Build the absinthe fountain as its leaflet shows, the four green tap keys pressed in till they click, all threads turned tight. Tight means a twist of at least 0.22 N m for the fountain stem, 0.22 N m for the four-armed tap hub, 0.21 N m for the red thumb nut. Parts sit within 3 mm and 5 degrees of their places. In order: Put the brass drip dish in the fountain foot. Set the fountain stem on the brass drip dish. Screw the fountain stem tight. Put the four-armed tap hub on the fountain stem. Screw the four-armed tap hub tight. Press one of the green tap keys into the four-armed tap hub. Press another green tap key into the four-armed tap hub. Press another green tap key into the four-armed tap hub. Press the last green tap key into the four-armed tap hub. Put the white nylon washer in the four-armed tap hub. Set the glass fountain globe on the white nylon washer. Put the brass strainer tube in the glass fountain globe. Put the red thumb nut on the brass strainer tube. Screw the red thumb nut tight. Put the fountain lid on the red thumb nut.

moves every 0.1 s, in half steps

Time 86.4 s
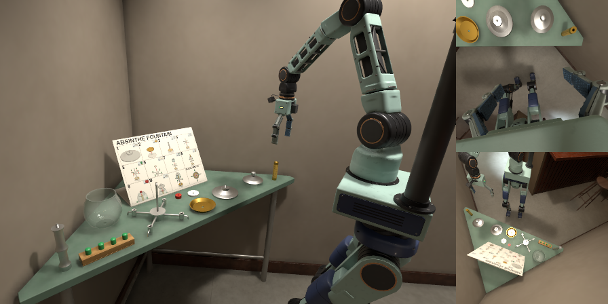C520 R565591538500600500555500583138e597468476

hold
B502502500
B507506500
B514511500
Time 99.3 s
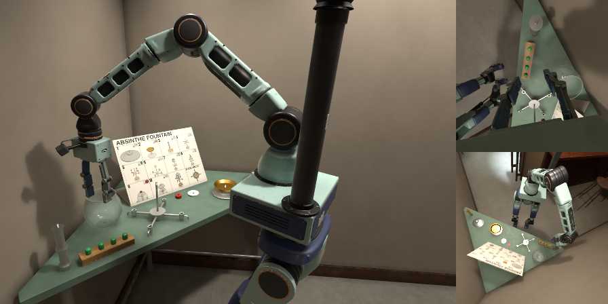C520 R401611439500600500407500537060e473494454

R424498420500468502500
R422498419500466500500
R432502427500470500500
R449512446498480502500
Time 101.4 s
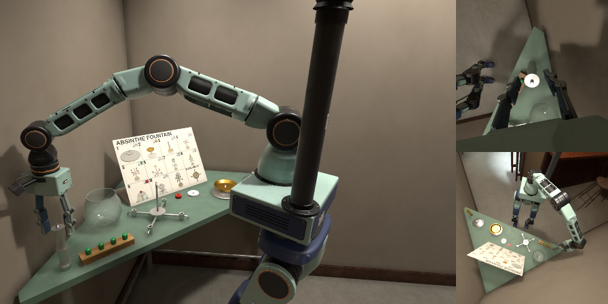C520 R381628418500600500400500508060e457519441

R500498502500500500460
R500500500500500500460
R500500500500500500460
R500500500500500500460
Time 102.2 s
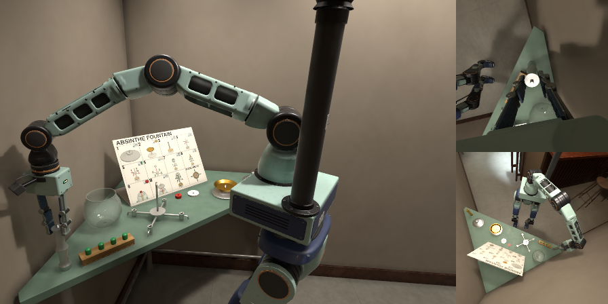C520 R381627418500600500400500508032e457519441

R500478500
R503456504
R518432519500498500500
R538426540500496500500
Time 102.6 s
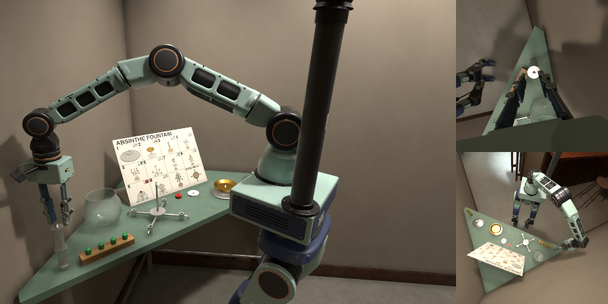C520 R384617421499600500400499507033e459512443

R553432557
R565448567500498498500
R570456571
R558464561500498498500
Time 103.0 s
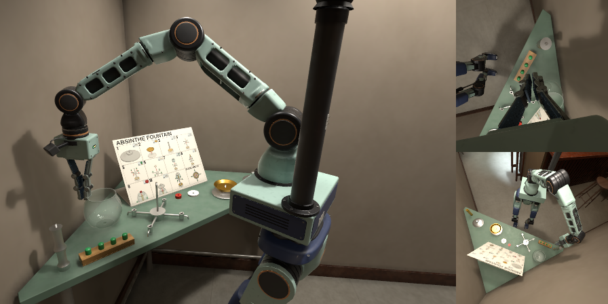C520 R398606435499600500400499506000e471495453

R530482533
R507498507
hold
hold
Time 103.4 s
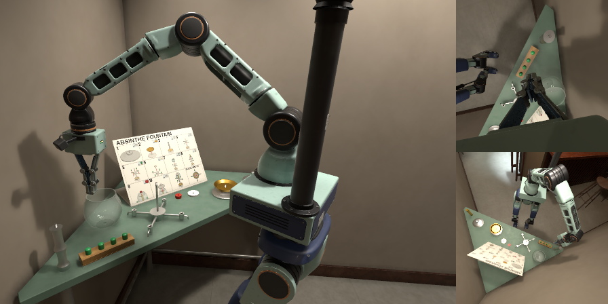C520 R400604437500600500400499505000e475492455

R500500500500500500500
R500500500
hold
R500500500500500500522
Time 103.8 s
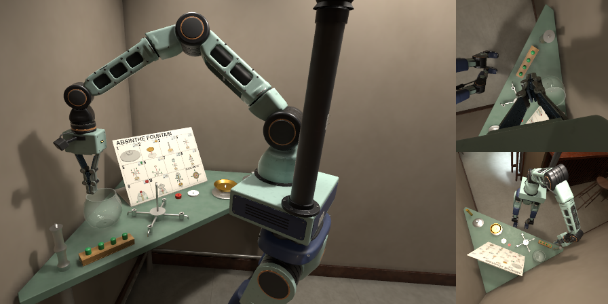C520 R400604438499600500400499505000e475492455

R492502491500498500500
R480506477500494498540
R470510467500492498540
R465514462500490500540
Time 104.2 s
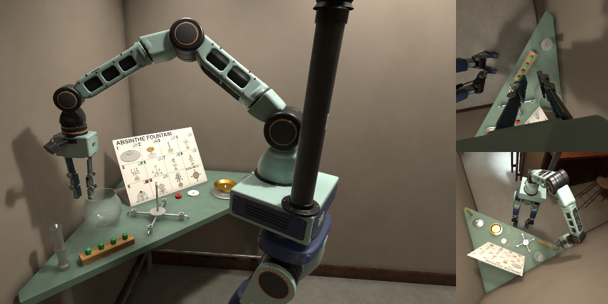C520 R395606432500600500400500501036e471495453

R455514453500488502531
R442518439500486500500
R444526439500486500500
R454530451500488502500
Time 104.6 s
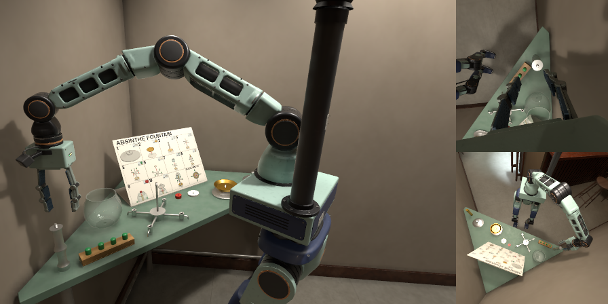C520 R384611421501600500400501491060e462507446

R473524474500492502500
R488516490
R498510498
R500504500
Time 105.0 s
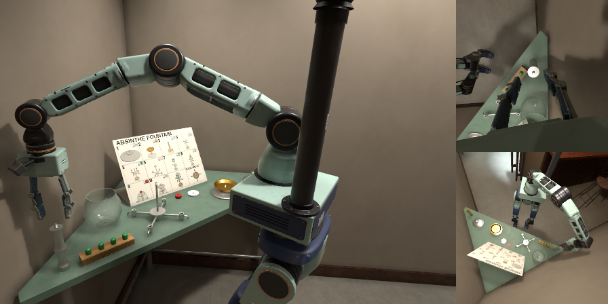C520 R381614418501600500401501488060e459512442

hold
hold
R500502500
R496512501
R494526499
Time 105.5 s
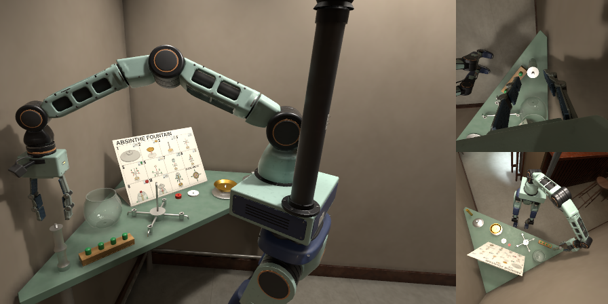C520 R381615418500600500401500488060e459513442

R496538499
R498544498
R500546500
R500542500
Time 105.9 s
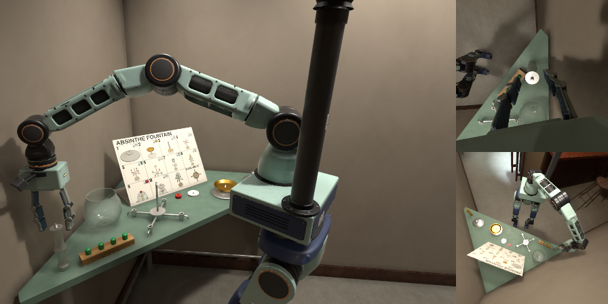C520 R380625418501600500401501488060e457519442

R500526500
hold
R500500500
R500500500500500502460
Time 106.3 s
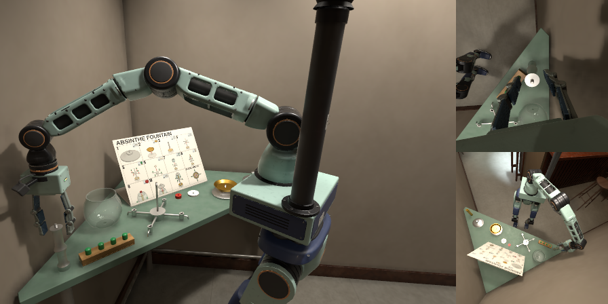C520 R380627418500600500401500488060e456520442

R500500500500500500460
R500500500500500500460
R500500500500500500460
R500500500500500500465
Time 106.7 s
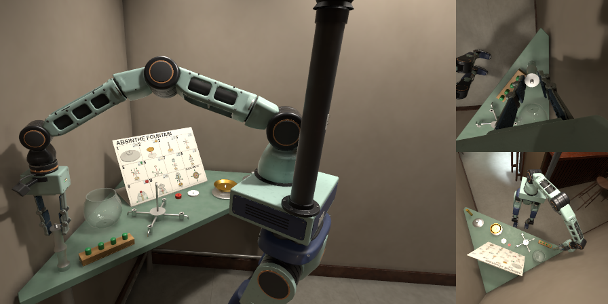C520 R380627418500600500401500488032e456520442

hold
hold
hold
R500478500
R503454504
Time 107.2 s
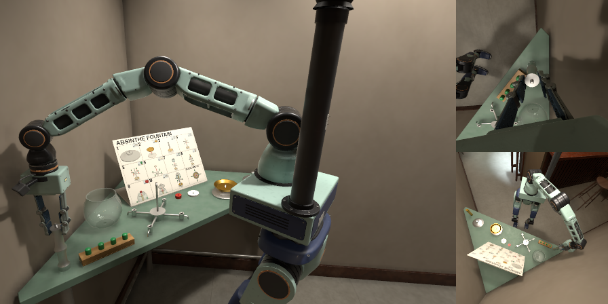C520 R380627418500600500401500488032e457519442

R518430519
R540422539
R553428557
R563442568
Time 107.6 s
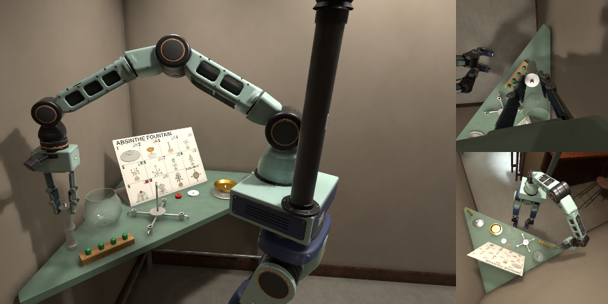C520 R388611426499600500401499488032e464504448

R568454571
R570456573
R570454573
R570454573500502498500
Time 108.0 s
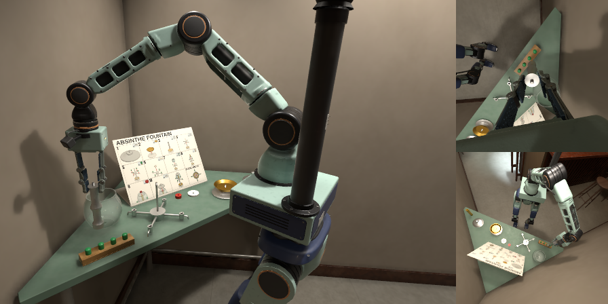C520 R403602441499600500401499488032e478489458

R571454574
R570456573500502498500
R571456574
R570456573500502498500
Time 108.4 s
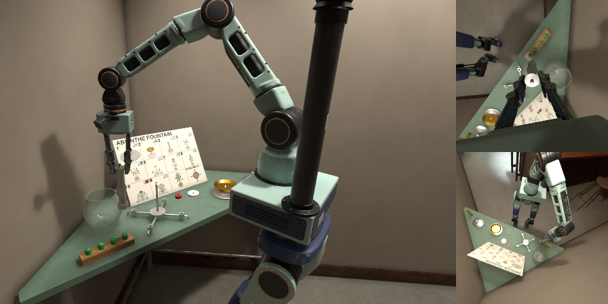C520 R418593456499600499401499490032e494478463

R570456573
R570454573502502500500
R571456574502502500500
R570460573
